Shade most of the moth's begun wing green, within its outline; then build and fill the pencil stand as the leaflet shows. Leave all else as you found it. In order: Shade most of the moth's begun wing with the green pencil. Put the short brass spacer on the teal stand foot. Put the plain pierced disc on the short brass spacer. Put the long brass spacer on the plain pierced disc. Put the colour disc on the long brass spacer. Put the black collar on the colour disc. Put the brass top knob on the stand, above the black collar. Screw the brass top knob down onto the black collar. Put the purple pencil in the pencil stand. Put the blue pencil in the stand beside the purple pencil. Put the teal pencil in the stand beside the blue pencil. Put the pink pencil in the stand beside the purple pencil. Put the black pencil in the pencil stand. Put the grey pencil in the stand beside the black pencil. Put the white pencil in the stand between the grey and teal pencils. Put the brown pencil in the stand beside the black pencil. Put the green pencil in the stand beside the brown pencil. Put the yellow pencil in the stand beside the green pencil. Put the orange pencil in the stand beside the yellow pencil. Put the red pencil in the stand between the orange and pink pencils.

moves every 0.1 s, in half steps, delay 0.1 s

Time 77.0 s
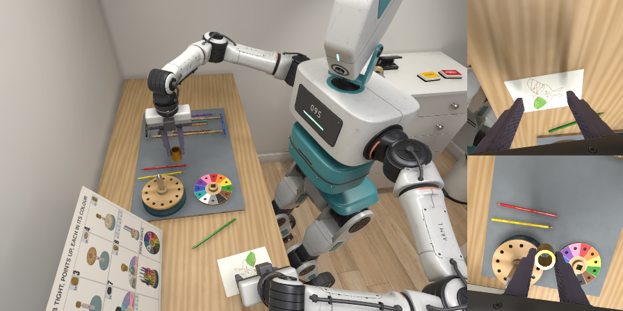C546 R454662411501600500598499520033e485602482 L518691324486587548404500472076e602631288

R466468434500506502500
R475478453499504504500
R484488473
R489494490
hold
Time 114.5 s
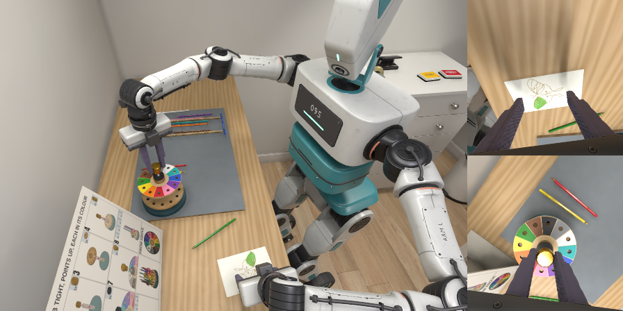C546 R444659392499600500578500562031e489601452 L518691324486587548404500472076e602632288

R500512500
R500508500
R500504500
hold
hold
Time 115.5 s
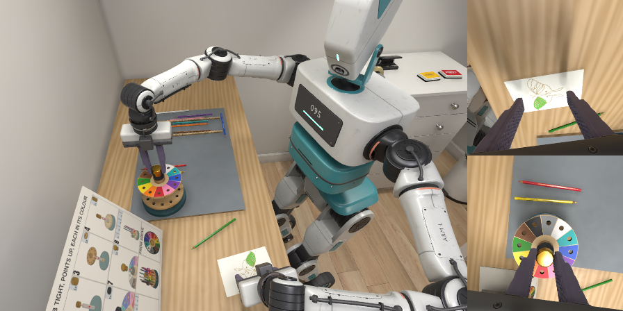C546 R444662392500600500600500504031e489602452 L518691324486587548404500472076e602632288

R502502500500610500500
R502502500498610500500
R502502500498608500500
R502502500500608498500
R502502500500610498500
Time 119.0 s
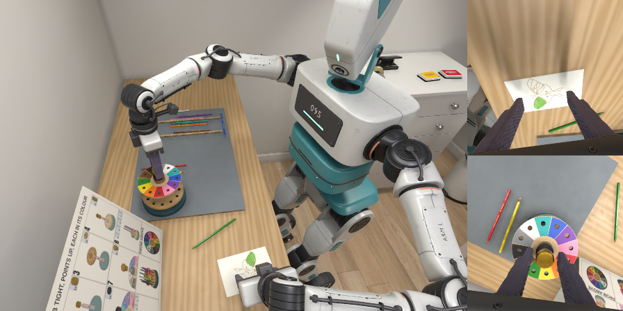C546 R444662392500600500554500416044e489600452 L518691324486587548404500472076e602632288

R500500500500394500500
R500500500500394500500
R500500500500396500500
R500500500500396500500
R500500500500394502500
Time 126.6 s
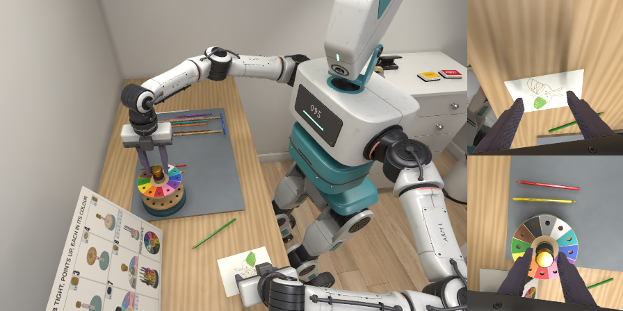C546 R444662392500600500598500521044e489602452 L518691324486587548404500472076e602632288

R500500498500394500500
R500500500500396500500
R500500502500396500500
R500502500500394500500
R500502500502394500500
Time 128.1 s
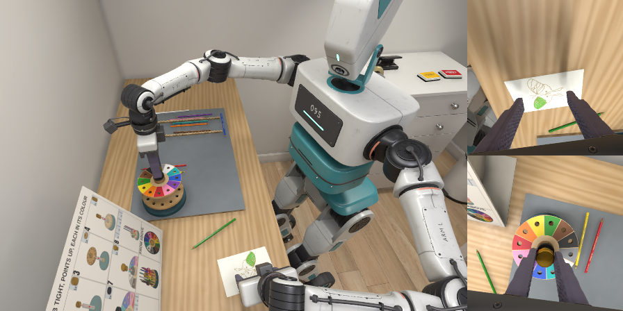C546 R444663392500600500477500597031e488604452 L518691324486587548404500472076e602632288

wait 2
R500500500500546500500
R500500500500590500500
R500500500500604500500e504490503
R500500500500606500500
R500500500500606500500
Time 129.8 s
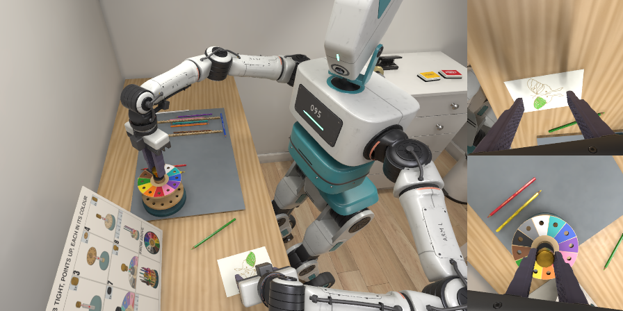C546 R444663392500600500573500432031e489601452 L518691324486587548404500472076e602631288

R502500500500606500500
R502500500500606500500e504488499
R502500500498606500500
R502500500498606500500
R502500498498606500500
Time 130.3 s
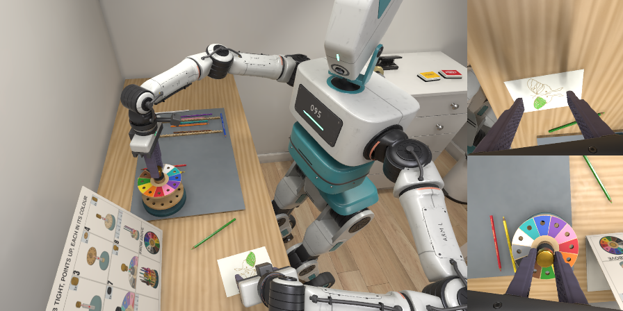C546 R444663392500600500482500402031e490599452 L518691324486587548404500472076e602631288

R502500498498606500500
R502500498498606500500
R502500498498606500500
R502500498498606502500
R502500498500606502500
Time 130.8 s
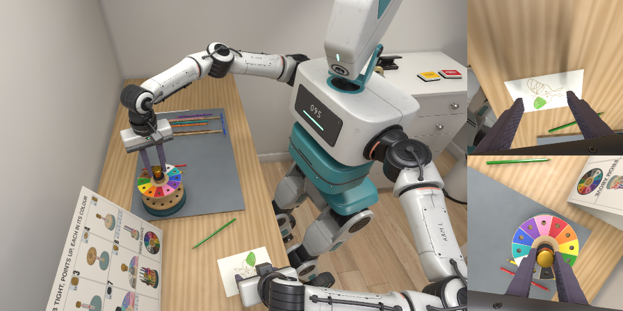C546 R444663392500600500407500463031e490598451 L517691324486587548404500472076e602631288

R502500498500598500513
R500500498500560500500
R500500498500522500500
R500500500
R500500502500492500500
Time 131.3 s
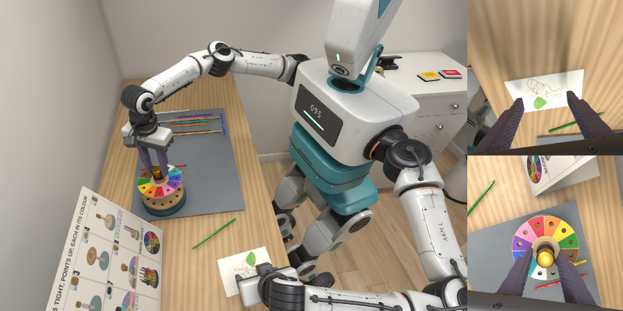C546 R444663392500600500405500530044e490597451 L518691324486587548404500472076e602631288

R500500502500454500500
R500500500500414500500
R500500500500398500500
R500500500500394500500
R500500500500394500500
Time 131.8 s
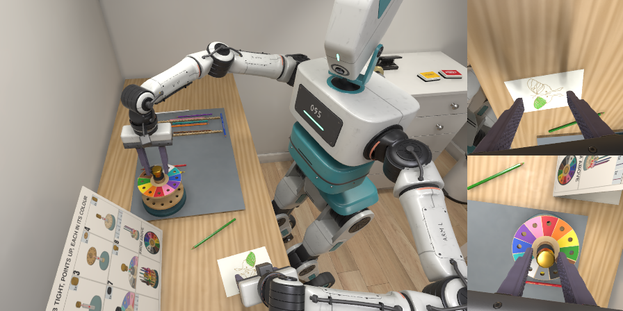C546 R444663392500600500403500477044e490598452 L518691324486587548404500472076e602631288

R500500500500394500500
R498500500500394502500
R500500500500394502500
R500500500502394500500
R500500500502394500500
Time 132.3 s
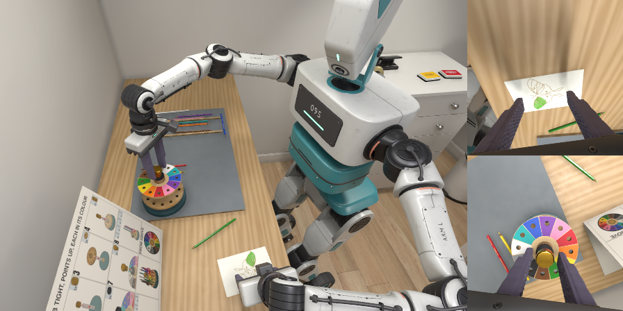C546 R444663392500600499458499409044e489600452 L518691324486587548404500472076e602631288

R500500498500394500500
R500500500500394500500
R500502500500394500500e500498500
R500500500500394500500
R500498500500394500500
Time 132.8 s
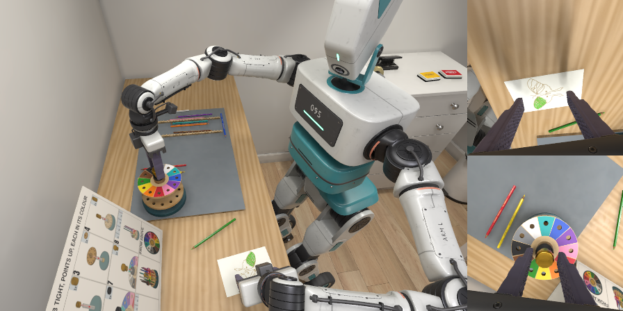C546 R444663392500600500555500416044e489601452 L518691324486587548404500472076e602631288

R500500500500394500500
R500502500502396500500
R500500500502394500500
R500500500500394500500
R500500500500394500500
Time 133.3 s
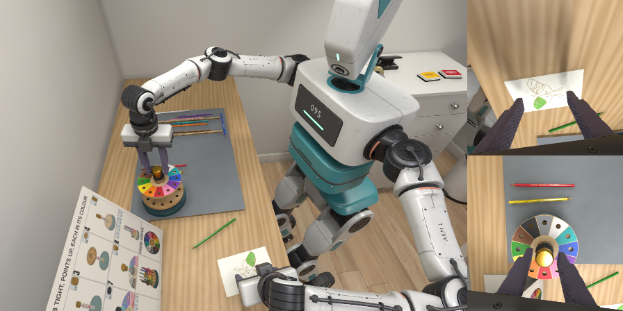C546 R444663392500600500599500511044e489602452 L518691324486587548404500472076e602631288

R500500500500394500500
R500500500500394500500
R500500500502394500500
R500500500502394500500
R500500500500394500500
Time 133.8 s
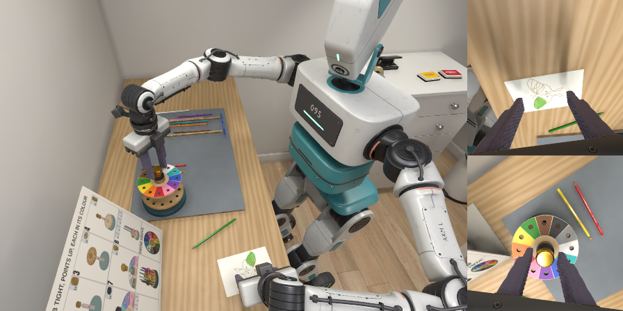C546 R444663392500600500543500590044e488603452 L518691324486587548404500472076e602631288

R500500500500402500500
R500500500502440500500
R500500500502478500500
hold
R500500500500502500460
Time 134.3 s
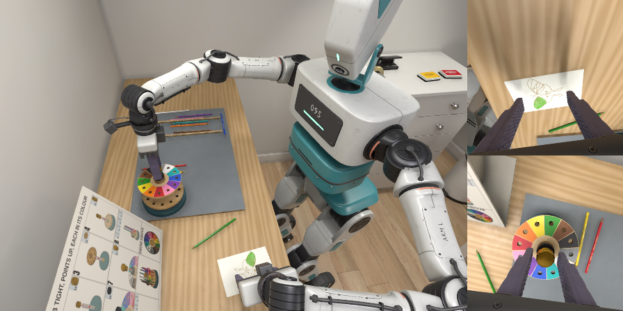C546 R444663392500600500477500597044e488604452 L518691324486587548404500472076e602631288

R500500500500502500460
R500500500500500500460
R500500500500500500469
hold
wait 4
R500500500498544500500
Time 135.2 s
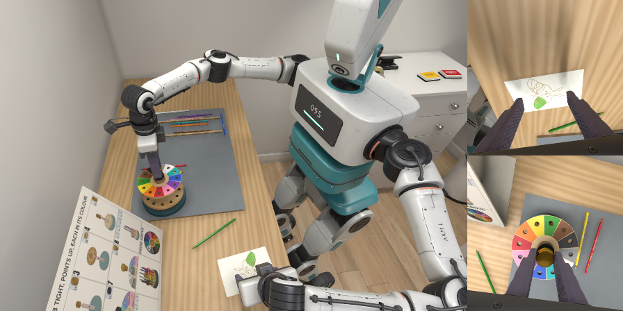C546 R444663392500600500478500597031e488604452 L518691324486587548404500472076e602631288

R500500500498590500500
R500500500498606500500
R500500500498606500500
R500500500498606500500e501490504
R500500500498606502500
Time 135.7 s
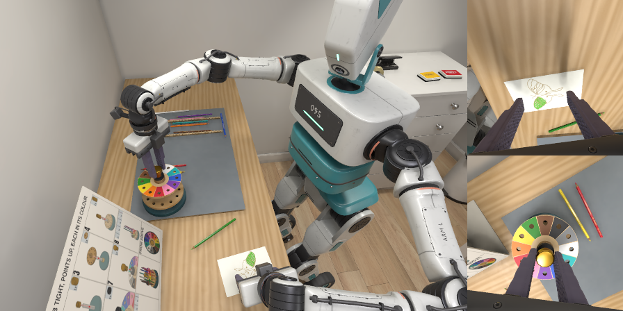C546 R444663392500600501557499582031e488604452 L518691324486587548404500472076e602631288

R500500500498606502500
R500500500498606502500
R500500500498606502500
R500500500498606502500
R502500500500606502500
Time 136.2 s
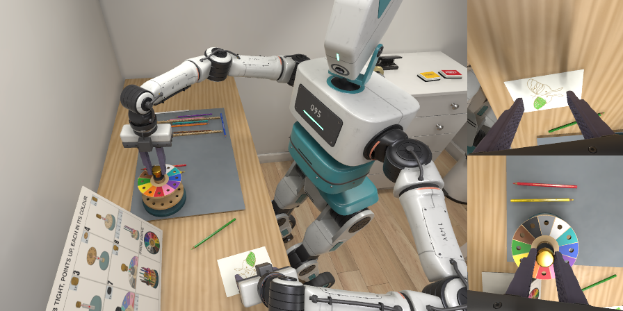C546 R444663392500600500600500496031e489602452 L517691324486587548404500472076e602631288

R502500500500606500500
R502500500500606500500
R502500500500606500500
R502500500500606500500
R502500500500606500500
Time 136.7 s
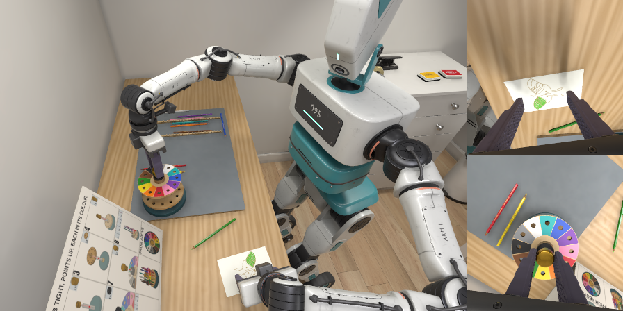C546 R444663392500600500549500413031e489601452 L518691324486587548404500472076e602631288

R502500500500606500500
R502500500500606500500
R502500500500606500500e504488499
R502500500500606500500
R502500498498606500500
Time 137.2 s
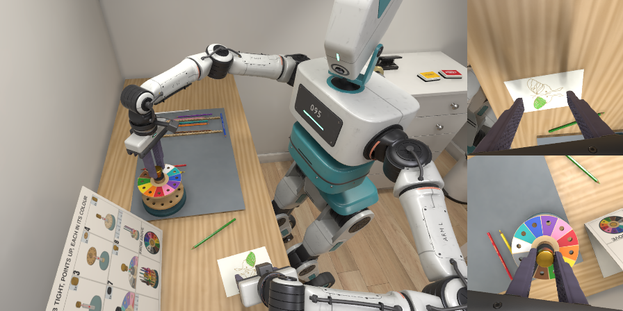C546 R444663392500600500462500408031e490600452 L517691324486587548404500472076e602631288

R502500498498604500500
R502500498498604500500
R502500498500606502500
R502500498500606502500
R502500498498598502513
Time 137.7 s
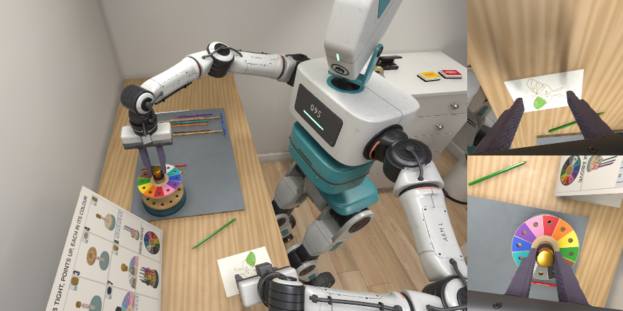C546 R444663392500600500400500492031e490598451 L517691324486587548404500472076e602631288

R500500498498562502500
R500500498500522500500
hold
hold
hold
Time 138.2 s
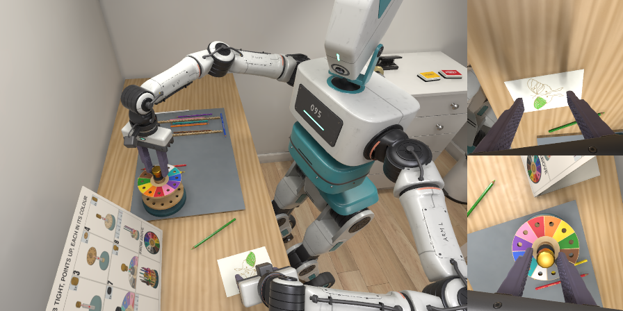C546 R444663392500600500405500530044e490597451 L518691324486587548404500472076e602631288

R500500502500492500500
R500500500500454500500
R500500500500416500500
R500500502500398500500
R500500500500394500500
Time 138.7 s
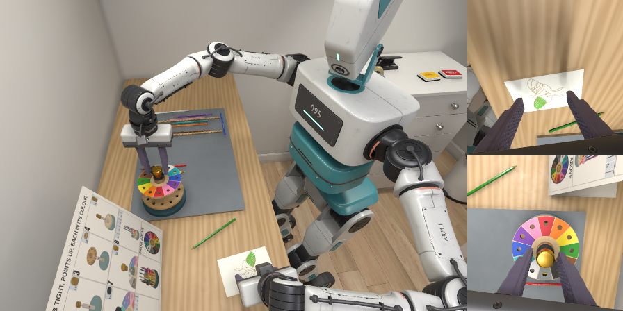C546 R444663392500600500400500497044e490598451 L518691324486587548404500472076e602631288

R500500500500394502500
R500500500500394502500
R498500500502394500500
R500500500502394500500
R500502500500394500500
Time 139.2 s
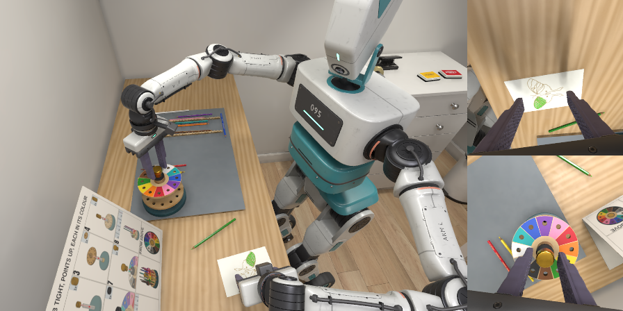C546 R444663392500600500458500409044e489600452 L518691324486587548404500472076e602631288

R500500500500394500500
R500500500500394500500
R500500498500394500500
R500500500500394500500
R500500500500394500500
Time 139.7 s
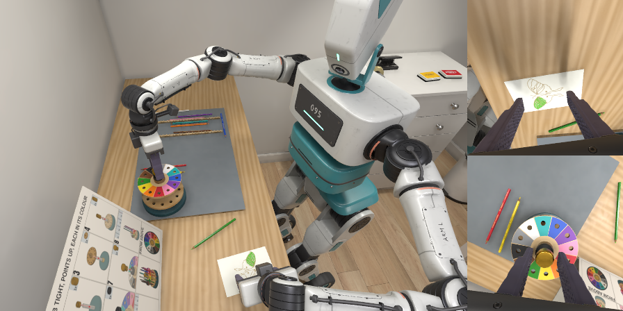C546 R444663392500600500555500416044e489601452 L518691324486587548404500472076e602631288

R500500500500396500500
R500500500502396500500e504498501
R500500500502394500500
R500500500500394500500
R500500500500394500500
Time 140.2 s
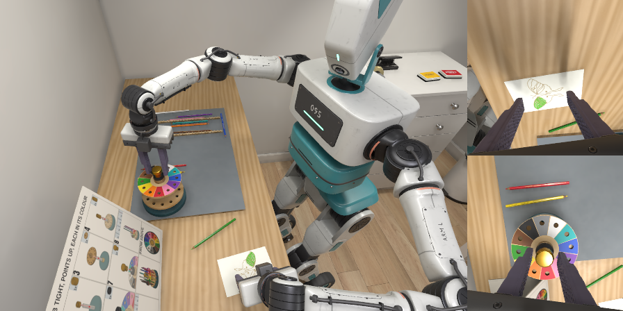C546 R444663392500600500600500491044e489602452 L518691324486587548404500472076e602631288

R500500502500394500500
R500500500500394500500
R500500500500394500500
R500500498502394500500
R500500500502394500500
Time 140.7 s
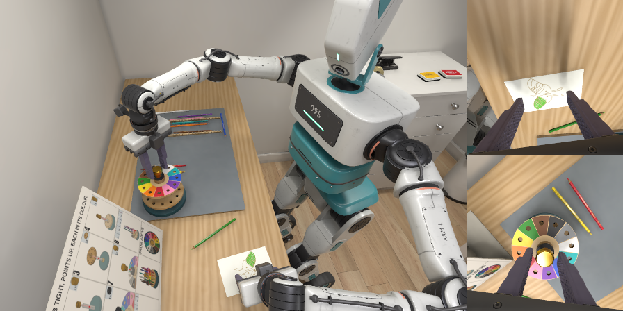C546 R444663392500600499561500579044e488603453 L518691324486587548404500472076e602631288

R500500500500394500500
R500500500500402500500
R500500500500438500500
hold
hold
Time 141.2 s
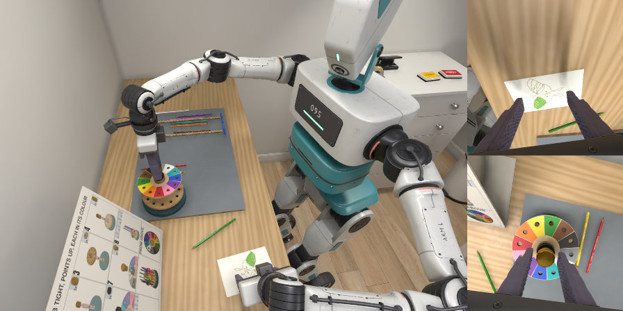C546 R444663392500600499477501597044e488604453 L518691324486587548404500472076e602631288

R500500500502500500460
R500500500502500500460
R500500500500500500460
hold
hold
